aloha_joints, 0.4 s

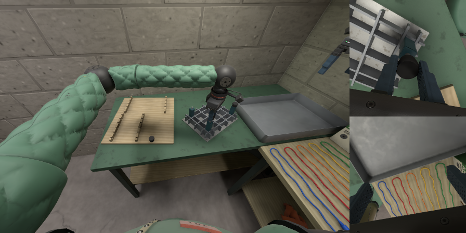R joints -3 109 9 97 109 -93 9, 624 -714 350, 0 0 -100, 0 -100 0, 110. L joints 88 9 -87 109 89 -93 -30, 572 -210 148, -1 0 -100, -77 64 1, 29. Torso joints 603. Base. Head -2 43. Camera 144 -10 566, 72 -2 -69, -3 -100 -1
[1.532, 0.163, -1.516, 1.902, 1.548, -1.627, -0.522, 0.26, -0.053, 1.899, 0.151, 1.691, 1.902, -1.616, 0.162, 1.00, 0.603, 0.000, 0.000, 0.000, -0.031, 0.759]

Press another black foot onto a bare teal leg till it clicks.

[1.520, 0.164, -1.528, 1.901, 1.532, -1.617, -0.524, 0.00, -0.053, 1.899, 0.151, 1.690, 1.902, -1.615, 0.161, 1.00, 0.603, 0.000, 0.000, 0.000, -0.031, 0.759]
